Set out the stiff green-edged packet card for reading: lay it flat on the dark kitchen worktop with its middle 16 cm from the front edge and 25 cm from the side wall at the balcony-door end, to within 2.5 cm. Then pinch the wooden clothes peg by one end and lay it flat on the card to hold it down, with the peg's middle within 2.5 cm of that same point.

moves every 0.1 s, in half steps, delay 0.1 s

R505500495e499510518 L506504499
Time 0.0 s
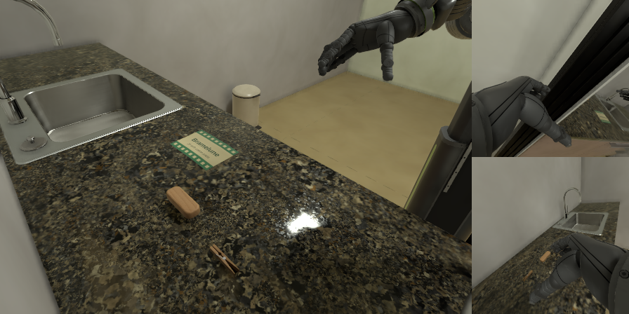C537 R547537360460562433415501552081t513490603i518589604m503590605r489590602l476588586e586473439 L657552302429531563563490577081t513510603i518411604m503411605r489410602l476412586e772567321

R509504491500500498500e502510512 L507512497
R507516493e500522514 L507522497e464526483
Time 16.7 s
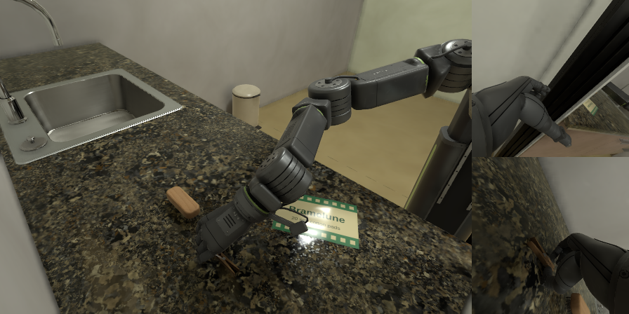C537 R490612328469592522426491434004t514526590i516548591m505536562r491534555l482533550e561568399 L657580302429531563563489577081t513510603i518411604m503411605r489410602l476412586e771595321

R508478501t500502500m500500497l501500498
R506460501i500498500m500500497r500500498l501500498
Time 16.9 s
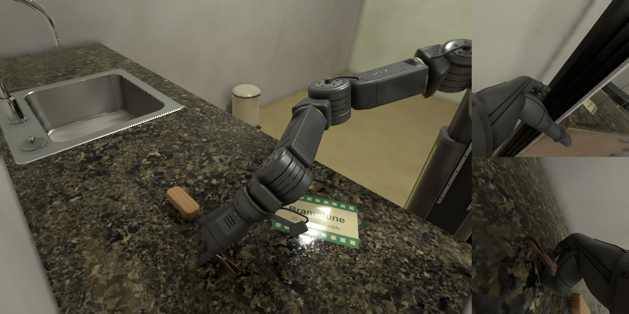C537 R491611328469592522426491434003t515527590i516548591m505536560r492533553l482533549e561567399 L657580302429531563563489577081t513510603i518411604m503411605r489410602l476412586e771595321

R506448501r500501498
R508444501t500503499i500497499
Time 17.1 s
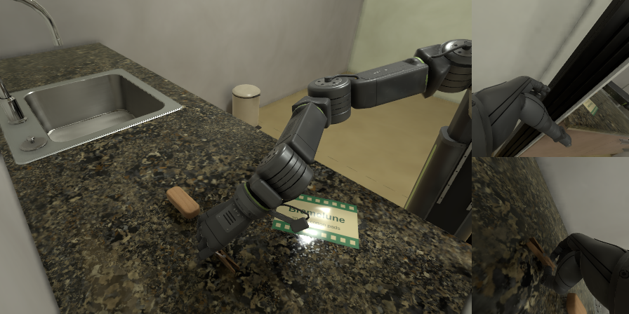C537 R490607328469592522426491434003t514526590i515548592m505536558r492533552l482533547e561566399 L657580302429531563563489577081t513510603i518411604m503411605r489410602l476412586e771595321

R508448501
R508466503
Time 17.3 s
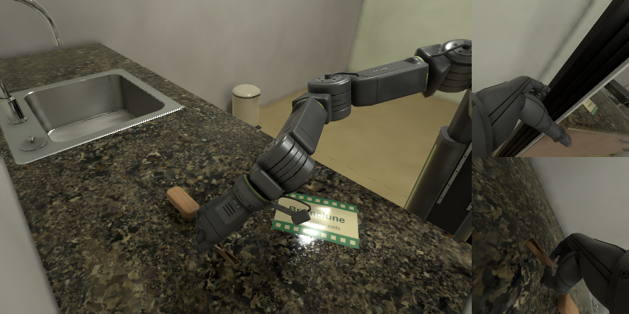C537 R491603328469592522426491434003t514527590i515547592m505536557r492534551l482533547e560564399 L657580302429531563563489577081t513510603i518411604m503411605r489410602l476412586e771595321

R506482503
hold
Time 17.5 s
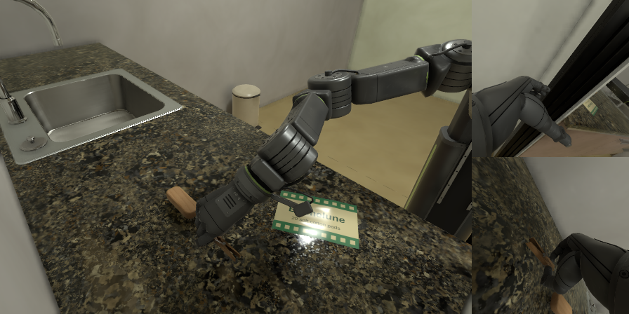C537 R491600328469592522426491434001t514528590i516546591m505536557r492534551l482533547e560564399 L657580302429531563563489577081t513510603i518411604m503411605r489410602l476412586e771595321

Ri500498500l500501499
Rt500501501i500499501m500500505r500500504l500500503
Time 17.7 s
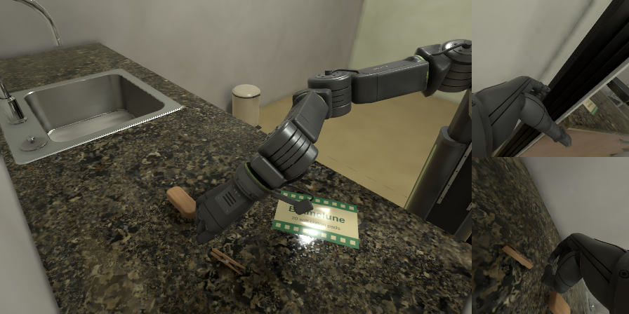C537 R490599328469592522426491434000t514529589i516545591m505536557r492534551l482533547e560564399 L657580302429531563563489577081t513510603i518411604m503411605r489410602l476412586e771595321

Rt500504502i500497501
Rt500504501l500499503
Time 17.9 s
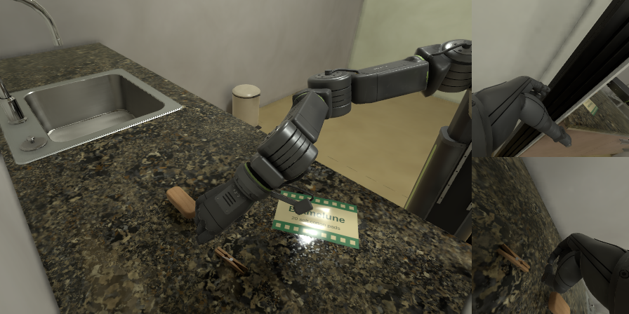C537 R490599328469592522426491434000t514530590i516544591m505536560r492534553l482533548e560564399 L657580302429531563563489577081t513510603i518411604m503411605r489410602l476412586e771595321

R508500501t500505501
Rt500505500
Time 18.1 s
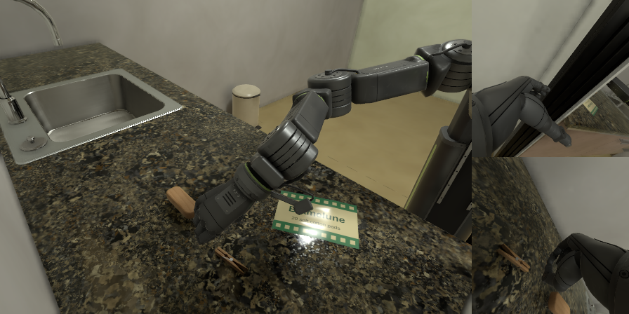C537 R490599328469592522426491434000t514532591i516543592m505536562r492534555l482533550e560564399 L657580302429531563563489577081t513510603i518411604m503411605r489410602l476412586e771595321

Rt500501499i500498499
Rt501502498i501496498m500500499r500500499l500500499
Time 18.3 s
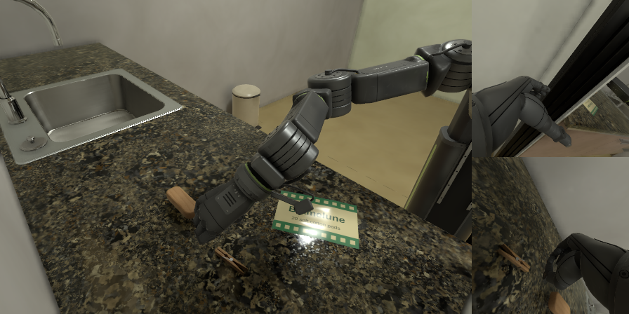C537 R491599328469592522426491434000t515533591i516542592m505536562r492534555l482533549e560564399 L657580302429531563563489577081t513510603i518411604m503411605r489410602l476412586e771595321

R508500503i501497498r500500498 L506502499
R508506501500496500500t500498499i500502499r500500499
R510512501500494498500t500492500i499510500m500500501r500500501
R512516500501490496500t499488500i498515500l500500501
